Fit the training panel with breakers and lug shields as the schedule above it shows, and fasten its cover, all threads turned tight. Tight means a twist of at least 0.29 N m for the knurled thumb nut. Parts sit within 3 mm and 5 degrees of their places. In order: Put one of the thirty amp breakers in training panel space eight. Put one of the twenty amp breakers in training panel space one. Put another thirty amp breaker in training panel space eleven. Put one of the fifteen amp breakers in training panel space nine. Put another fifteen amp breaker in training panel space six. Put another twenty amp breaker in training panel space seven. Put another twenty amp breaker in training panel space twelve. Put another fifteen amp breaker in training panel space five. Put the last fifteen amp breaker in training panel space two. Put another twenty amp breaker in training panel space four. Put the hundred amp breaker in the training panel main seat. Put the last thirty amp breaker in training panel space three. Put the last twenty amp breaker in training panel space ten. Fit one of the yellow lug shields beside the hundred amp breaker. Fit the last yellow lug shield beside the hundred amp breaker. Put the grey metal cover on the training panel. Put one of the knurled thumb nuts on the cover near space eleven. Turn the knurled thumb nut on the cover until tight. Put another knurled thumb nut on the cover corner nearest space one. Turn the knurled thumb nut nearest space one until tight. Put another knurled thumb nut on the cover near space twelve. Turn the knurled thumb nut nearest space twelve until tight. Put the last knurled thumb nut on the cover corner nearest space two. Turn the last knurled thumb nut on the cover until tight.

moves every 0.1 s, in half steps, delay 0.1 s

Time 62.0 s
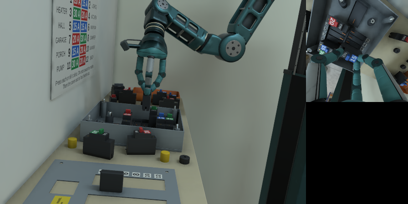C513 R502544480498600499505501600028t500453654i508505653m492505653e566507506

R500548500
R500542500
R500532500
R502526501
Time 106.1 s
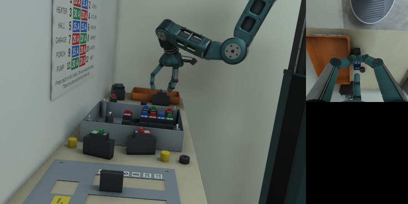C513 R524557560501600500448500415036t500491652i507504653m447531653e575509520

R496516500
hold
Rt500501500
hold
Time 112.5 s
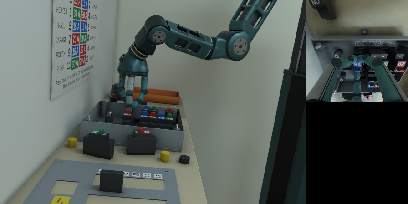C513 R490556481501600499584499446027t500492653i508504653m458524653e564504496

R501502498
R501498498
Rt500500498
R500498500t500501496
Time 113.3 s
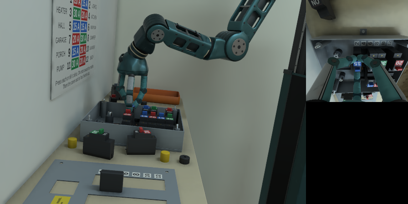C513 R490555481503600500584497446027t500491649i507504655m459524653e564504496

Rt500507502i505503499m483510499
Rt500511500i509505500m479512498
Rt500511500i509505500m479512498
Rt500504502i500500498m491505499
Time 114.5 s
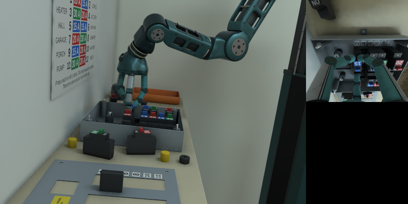C513 R490555481503600499584497446042t500485649i508505653m446531653e564504496

Rt500506503i494496496
R500490500502500501500t500504502i494496496
R499470502502500504500
R492462521501496505500t500502500
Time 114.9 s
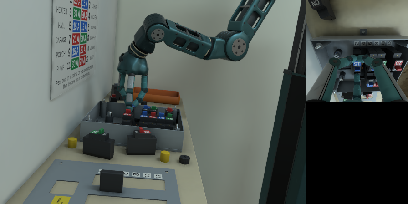C513 R490553481502600499584498446036t500490653i506503651m446531653e564505496

R477470554501492503500i500500501
R465484579502486501500t500501500i501501501
R459494589500484500500
R456500593500484500500i501500500m500500499
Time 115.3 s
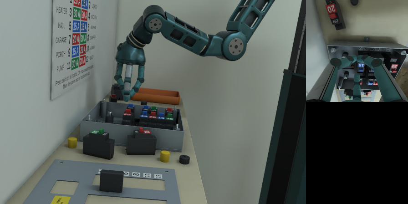C513 R484548493500600500588500452036t500491653i507504653m446531653e562504501

R456500590500484500500
R461504586502484501500
R463510582501484503500
R468514569499486502500
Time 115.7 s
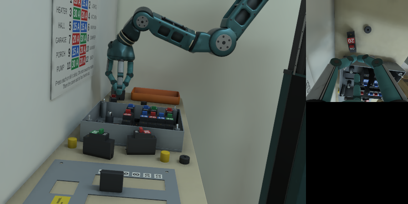C513 R475549513501600500593500463037t500491653i507504653m446531652e556501509

R477512547500492500500
R487510525502496501500
R494504510
hold
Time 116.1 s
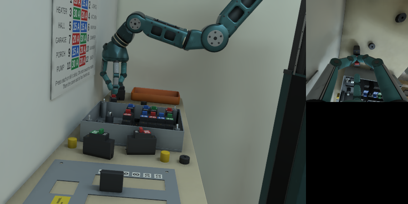C513 R471551522500600500595500469037t500491653i507504653m446531652e553500512

R502500501500500500500
hold
hold
hold
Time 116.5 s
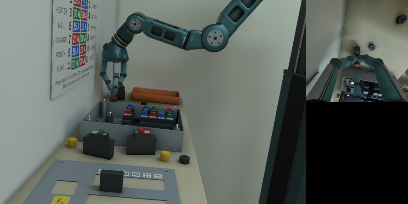C513 R471551522500600500595500469037t500491653i507504653m446531652e553500513

R499516497
R499532497
R502536497500498500500
R503530495
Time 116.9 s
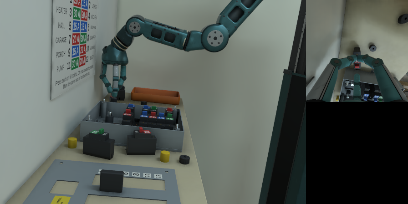C513 R471555522500600500595500469037t500491653i507504653m446531652e553500512

R502518497
hold
Rt500501499
hold
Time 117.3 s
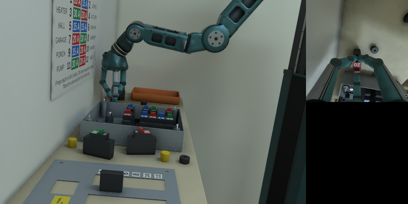C513 R471558521500600500595500470037t500491653i507504653m446531652e554500512

Rt500502499m509495500
Rt500501500m518489500
hold
Rm513493500
Rm517490499
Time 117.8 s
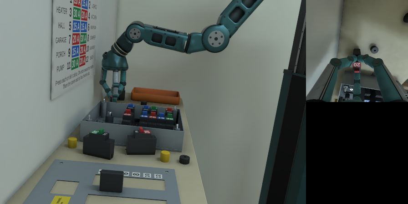C513 R471558521500600500595500470028t500491653i508505653m457525653e554500512

Rt500501499i499499499m518490497
Rt500502499i498499499
Rt500503498i497498499
Rt500504498i496498498
Rt500505498i495497498
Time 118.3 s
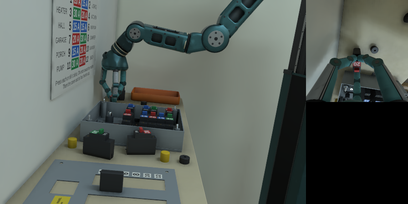C513 R471558521500600500595500470027t500491653i508504653m459524653e554500512

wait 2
R498478499
R498450499
R498420499500504500500
R503404495500506500500
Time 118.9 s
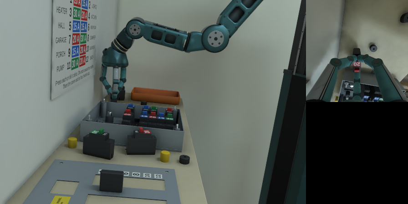C513 R471552521500600500595500469027t500491653i508504653m459524653e553500512

R516416472500510500500
R534444446500514500500
R548474424500516500500
R554492413501516498500
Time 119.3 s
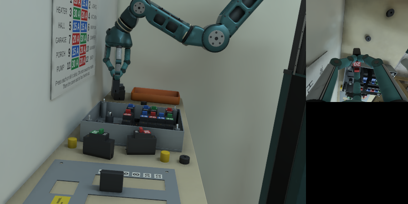C513 R476536513499600500592501461027t500491653i508504653m459524653e556501507

R556502410501514498500
R556502410498514499500
R555502412498514499500
R551502419501512498500
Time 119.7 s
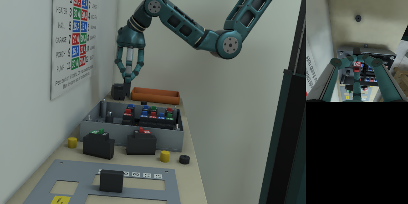C513 R488536494499600500587500451027t500491653i508504653m459524653e563505499

R541502436501508498500
R527500458498506499500
R513500478498504499500
R505500491
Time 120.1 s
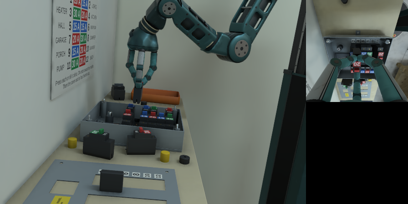C513 R496537481499600500584501446027t500491653i508504653m459524653e567505496

hold
hold
R500518500498500499500
R501538498
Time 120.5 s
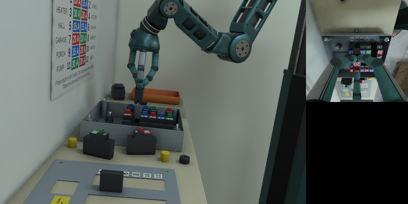C513 R496537481500600500584500446027t500491653i508504653m459524653e567506496

R501550498498502499500
R501554498
R502550501
R500540500
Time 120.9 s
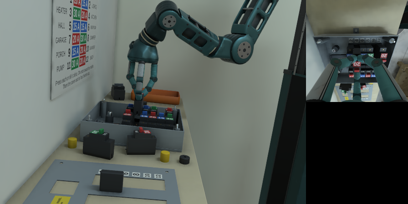C513 R496548481501600499583499445027t500491653i508504653m459524653e570507497

R500532500
R500526500
R500522500
R502522501
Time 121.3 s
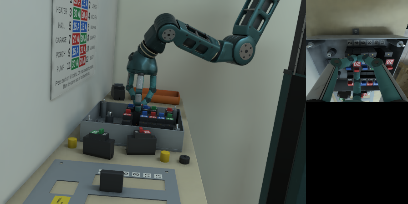C513 R496555481501600499583499445027t500491653i508504653m459524653e570507497

R502524501
R500530500500500500500t500501499i500500499
R501530498
R501528498
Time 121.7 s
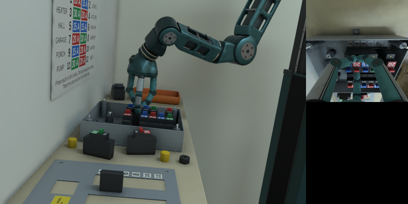C513 R496556481499600498584500445027t500491652i508504652m458524653e571507498

R500516500t500502500m514492498
R501502498t500502501
R501496498
R501492498
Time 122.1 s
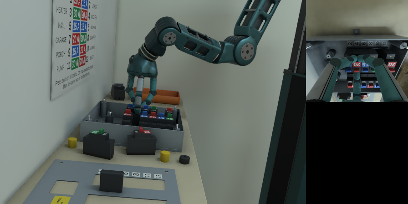C513 R496556481500600499584499445028t500492653i508505652m458524653e571508498

Rt500500499
R500494500t500501498
Rt500502497
Rt500504497
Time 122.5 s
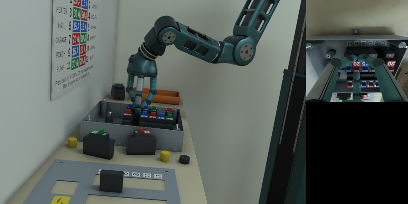C513 R496555481500600499584499445029t500490652i509505653m459524653e571507497

Rt500505497i498499500m490506500
Rt500506497i496498500m479512498
Rt500507498i495497499m479512498
Rt500505499i494497498m488507498
Rt500503501i498499498m502499500
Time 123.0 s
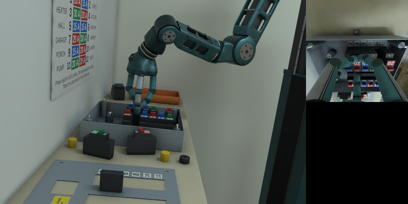C513 R496554481500600499584500445040t500493651i508504654m440535652e571507497

Rt500500501i499499499m507496501
Rt500498501m507496501
Rt500497500i499499499
Rt500496500
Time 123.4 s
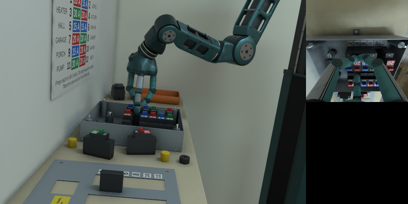C513 R496554481500600499583500445037t500492653i508505654m446531653e571507497

Rt500496500
Rt500496500i498499498
Rt500499500i497499498
Rt500502500
R500496500t500503500i496498498
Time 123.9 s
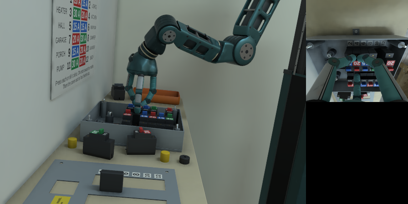C513 R496555481500600499584499445039t500488652i508504652m446531653e571507497

R501476503
R497456512503502499500t500503500
R487464548503510499500t500502500i499500500
R477482586502520501500i501500501
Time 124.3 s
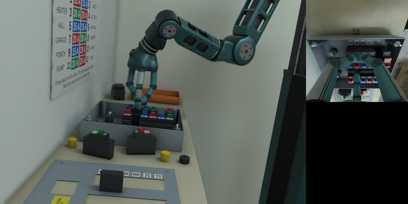C513 R496549483500600500583500444036t500491653i506504652m446531653e569507498

R473494605502524501500
R472500606502524501500
R472502606503524499500
R470500605503524499500
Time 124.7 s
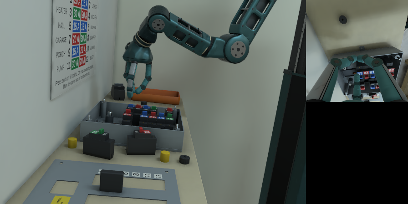C513 R490548505500600500572500430036t500491653i507504653m446531653e565506505

R471500604502526501500
R473500605502526501500
R472502606502524501500
R472502606502524501500
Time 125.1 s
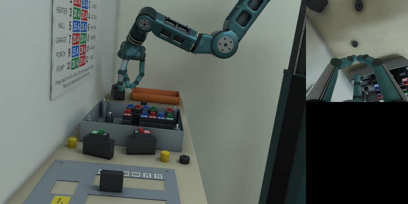C513 R484548528500600501557501418036t500491653i507504653m446531653e557502512

R473500605503524502500
R471500604503524502500
R471504604502524501500
R474508599502524501500
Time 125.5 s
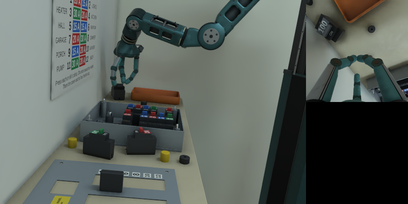C513 R477548551500600502542502409036t500491653i507504653m446531653e548495522

R480512577502518501500
R486512550502512501500
R495508525502506501500
R498504508
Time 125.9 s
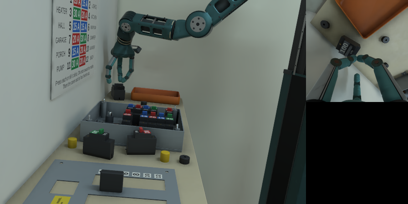C513 R473551566500600502530502405036t500491653i507504653m446531653e542488528

hold
hold
R500500500
hold
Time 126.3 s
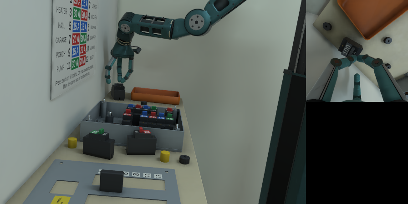C513 R473551566500600503530503405036t500491653i507504653m446531653e541488528

Rt500489500m509495500
R500500500t500489498m519489500
Rt500483501m510494504
Rt500478503m508495504
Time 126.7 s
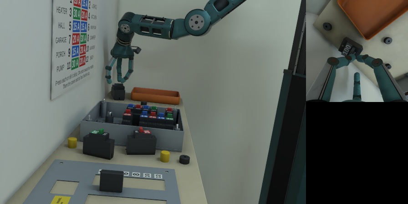C513 R473551566500600503530503405034t500482652i507504653m458524653e541488528

Rt500475503m508495504
Rt500477500m513493501
Rt500478498m514492500
Rt500483497m515491498
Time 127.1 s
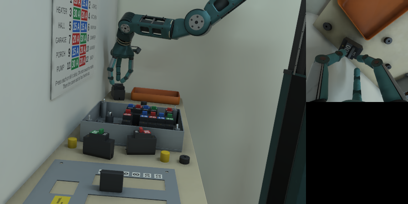C513 R473551566500600503530503405045t500453655i507504653m468518657e541488528

Rt500489498m515491497
Rm515491497
Rm514492497
hold
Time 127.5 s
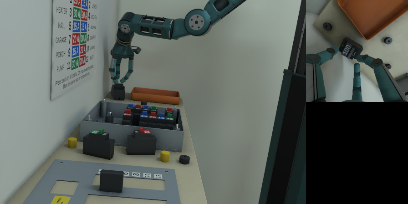C513 R473551566500600503530503405041t500439652i507504653m486508655e541488528

Rm505497498
R500502500
R500516500
R500532500502502501500
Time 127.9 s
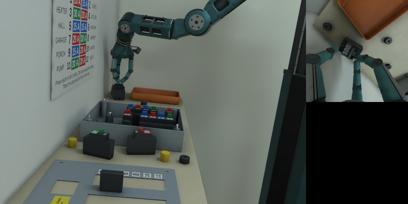C513 R473552566500600503530503405036t500439652i507504653m492505653e541488528

R499536502
R498530503
R498516503
hold
